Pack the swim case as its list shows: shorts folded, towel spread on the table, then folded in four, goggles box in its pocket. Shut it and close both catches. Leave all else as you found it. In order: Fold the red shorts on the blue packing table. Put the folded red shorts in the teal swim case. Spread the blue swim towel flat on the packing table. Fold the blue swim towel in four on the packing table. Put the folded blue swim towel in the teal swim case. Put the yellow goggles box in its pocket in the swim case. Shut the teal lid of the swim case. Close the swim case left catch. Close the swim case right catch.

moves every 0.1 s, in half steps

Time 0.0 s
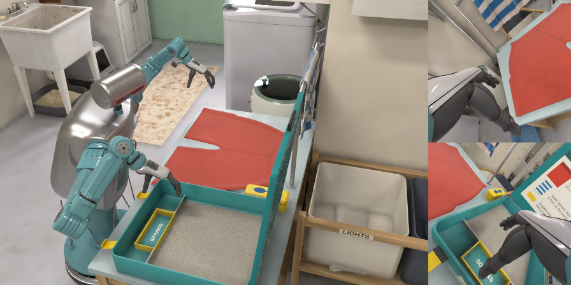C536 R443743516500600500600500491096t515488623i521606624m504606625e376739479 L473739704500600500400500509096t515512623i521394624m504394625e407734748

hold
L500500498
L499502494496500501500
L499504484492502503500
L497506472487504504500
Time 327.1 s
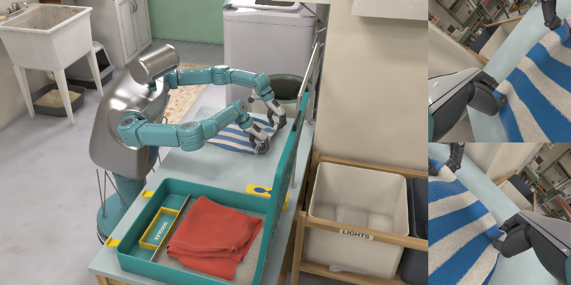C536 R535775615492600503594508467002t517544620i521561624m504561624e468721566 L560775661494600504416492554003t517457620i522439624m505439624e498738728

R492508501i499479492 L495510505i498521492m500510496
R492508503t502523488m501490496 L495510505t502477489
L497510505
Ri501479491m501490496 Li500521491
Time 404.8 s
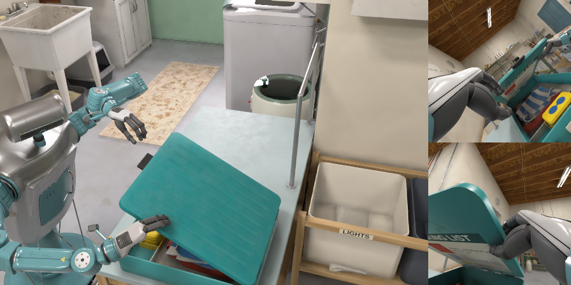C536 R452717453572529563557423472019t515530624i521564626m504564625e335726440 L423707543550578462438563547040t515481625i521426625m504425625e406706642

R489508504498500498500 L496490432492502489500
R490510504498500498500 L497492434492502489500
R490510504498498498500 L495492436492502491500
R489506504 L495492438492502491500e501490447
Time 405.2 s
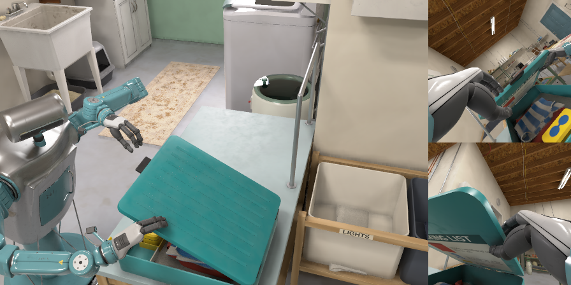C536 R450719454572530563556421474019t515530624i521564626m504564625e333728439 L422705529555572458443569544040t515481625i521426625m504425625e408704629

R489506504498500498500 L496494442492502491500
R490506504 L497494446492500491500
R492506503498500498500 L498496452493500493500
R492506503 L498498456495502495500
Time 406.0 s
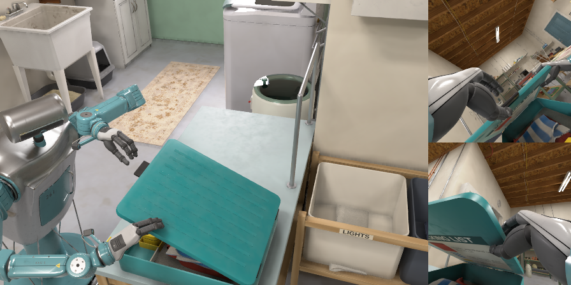C536 R447722455573529562554420475018t515530625i521564626m504564625e330730437 L421703512560565453450576540040t515481625i521426625m504425625e407704612

R500498500t502503499
hold
hold
L509502492e498496498
L520504484
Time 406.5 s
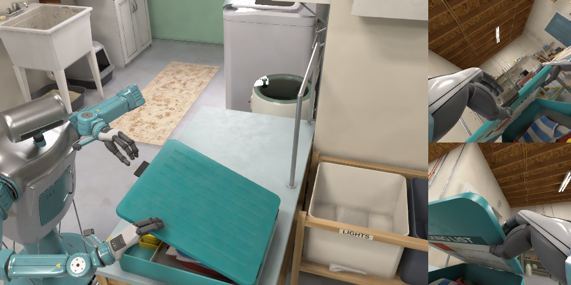C536 R447722455572529562554420475019t515530625i521564626m504564625e330730437 L423704511560564453450576540040t515481625i521426625m504425625e407703612

Rt502503499 L523504482
L522506484
L520506484
L520506484498502500500t500498500i500502500m500502500
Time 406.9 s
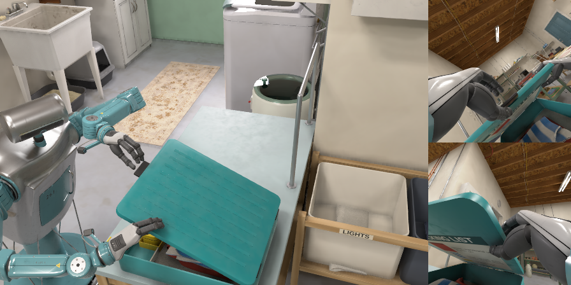C536 R447722455572529562554420475019t515530624i521564626m504564625e330730437 L427705507560565453450576540040t515481625i521426625m504425625e408705610

L520508486t500495499m500501500
L522508488t500498500m500501500
L520510488t500496499
L519510491t500501500m500501500
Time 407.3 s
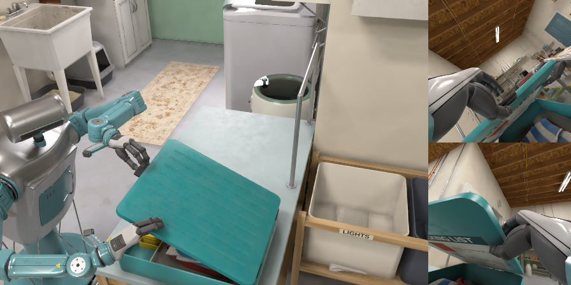C536 R447722455572529562554420475019t515530624i521564626m504564625e330730437 L432707505559564452450577540035t515477624i521428625m504427625e409708609

L515508493
L511504494
hold
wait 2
Rt501503499 Lt500496500i500504500m500504500
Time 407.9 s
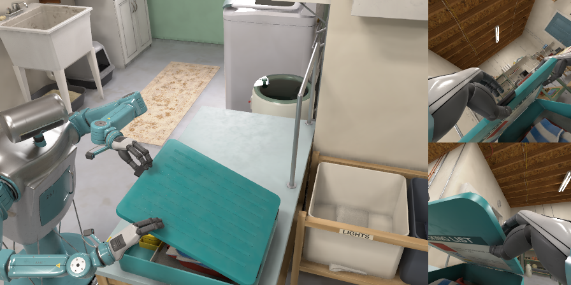C536 R447722455572529562554420475019t515530624i521564626m504564625e330730437 L434707504560564452450577540036t515478624i521428625m504428625e409709608

hold
Li500504500m500504500
Lt500496500i500504500m500504500
Li500504500m500504500
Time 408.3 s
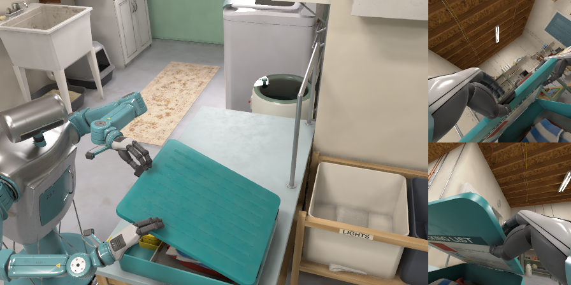C536 R447722455572529562554420475019t515530624i521564626m504564625e330730437 L434707504560564452450577540026t515473624i521433625m504433625e409709608

Lt500497500i500504500m500504500
Lt500501500i501500500m500499500
L500500500t500497499i500501500m500499500
Lt500495499i500501500m500500499
Lt500494499i500503499m500502500
Lm500502500
Rt501503500 Lt500495499i500502499m500502500
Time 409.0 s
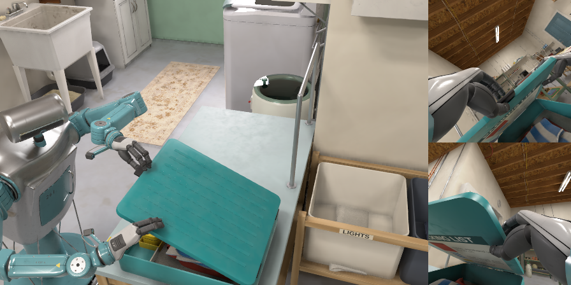C536 R447722455572529562554420475018t515531624i521564626m504564625e330730437 L434708504559564452450577540018t515470624i521438624m504436625e409709608

hold
Li500501500
Rt501502500
Rt501501500 Lt500496499
Li500501500m500501500
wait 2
Rt501500500
hold
Li500501500
L498500502
Lt500496499m500501500
Rt500499500 L498498502
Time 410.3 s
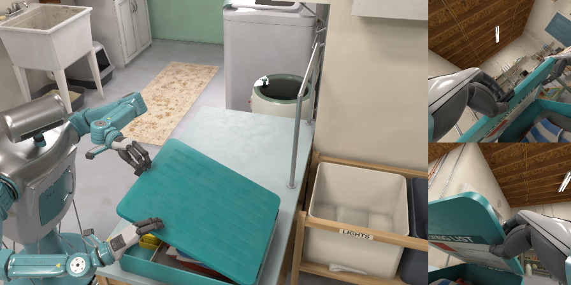C536 R447722455572529562554420475018t516530624i521564626m504564625e330730437 L434708504559564452450577540014t515468623i521440624m504438625e409709608

hold
Rt499499500 L498496502t500503501i500496501m500499500
Lt500503502m500499501
Li500497501
hold
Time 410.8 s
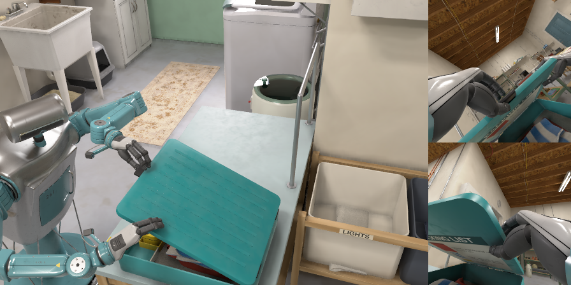C536 R447722455572529562554420475020t515529625i521564626m504564625e330730437 L433707504560564452450577540020t515472625i521437625m504437625e409709608

Rt500501500 Lt499499500
Rt500499500i500503500m500503500
Rt500492500i500508500m500508500 Lt499498499
Rt500490500i500508500m500508500 Lt499497499
Rt500493500m500506500
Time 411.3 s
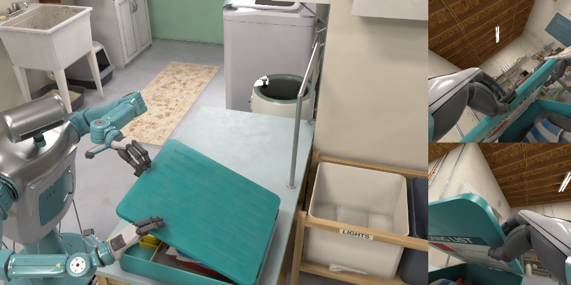C536 R447722455572529562554420475034t515522625i521571626m504571625e330730437 L433707504560564452450577540020t515472625i521437625m504437625e409709608

Rt500498500
Lt499496499
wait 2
Lt499496499
R495500497 Lt499495499
R490498492
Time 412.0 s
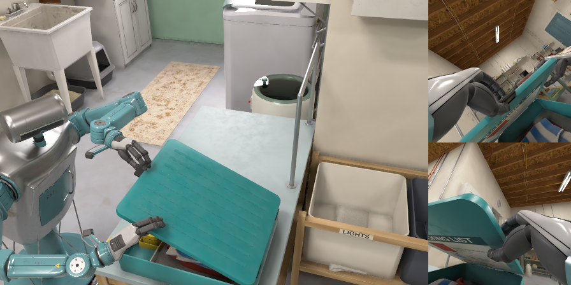C536 R447722455572529562554420475036t515521625i521572626m504572625e330730437 L433707504559564452450577540019t515471625i521437625m504437625e409709608

R483498485 Lt499495498
R476496480
R471496473
R466494469
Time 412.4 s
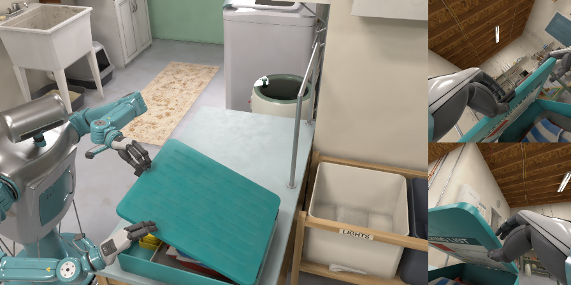C536 R441721450573529562554420475036t515521625i521572626m504572625e325730435 L434707504560564452450577540018t515469624i521437625m504437625e409709608

R466494469
R466492469
R469492471 Lt500497500
R471492475
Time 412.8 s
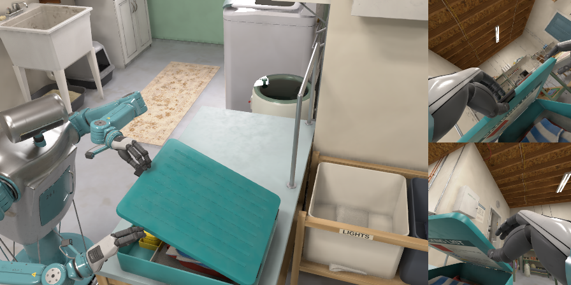C536 R434719443573529562554420475036t515521625i521572626m504572625e319729434 L434707504560564452450577540018t515469624i521437625m504437625e409709608

R478494479
R485492486498498500500e492490499 L500500500
R492490491492496503500e501478504 L498506502e498494500
R497486496485494505500 L496510503500498498500
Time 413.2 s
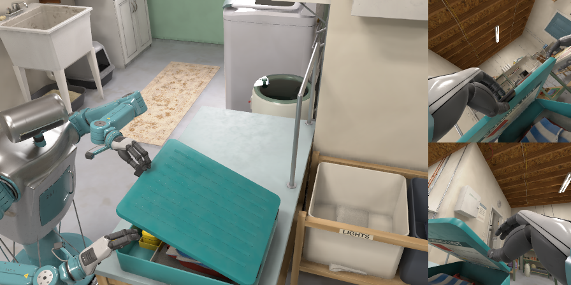C536 R432718441571533563556420479036t515521625i521572626m504572625e317727434 L433708504560564452450577540017t515469624i521437625m504437625e409709608

R498484498481494505500 L494512503
R500484498481492507500t500505500i500496500m500497500 L494518501500498498500
R500480498483492507500t500507500i500494500m500495500 L492518503
R500478500481492505500i500494500m500495500 L492520503500498498500
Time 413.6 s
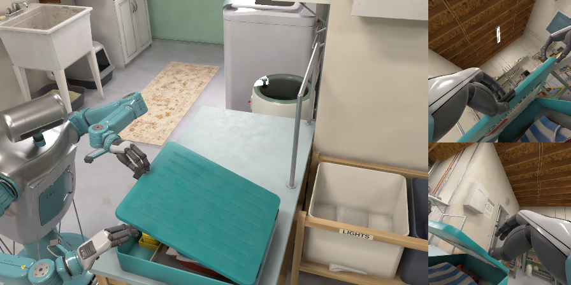C536 R431714440566544561560420493028t515526625i521568626m504569625e320721436 L432711505561563452451578539017t515469624i521437625m504437625e410710608

R500480500481492505500t500506500i500494500m500495500 L492522503t500499500
R502480500481492505500t500505500i500494500m500495500 L490522504498498498500
R500482500483492505500t500505500i500494500m500495500 L490524504498498498500
R500484500483492505500t500505500i500493500m500495500 L490524504498498498500
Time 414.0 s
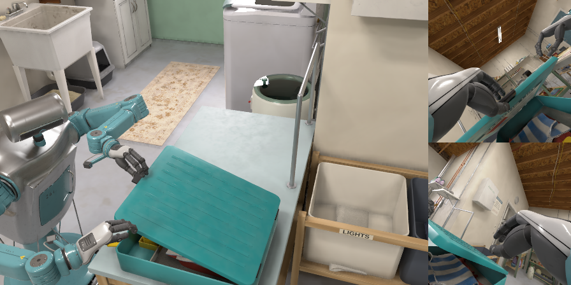C536 R431711440560555558563423507015t515532625i521561626m504563625e325716438 L430716506563561452451579537018t515470625i521437625m504437625e411712608

R500488500481492507500t500505500i500493500m500495500 L490526504500498498500t499498499e502506498
R502492502481492507500t500505500i500493500m500495500 L490528504500498498500
R503496504485494505500t500506500i500493500m500495500 L490528504497498496500
R503500506489496504500t500506500m500494500 L490528504
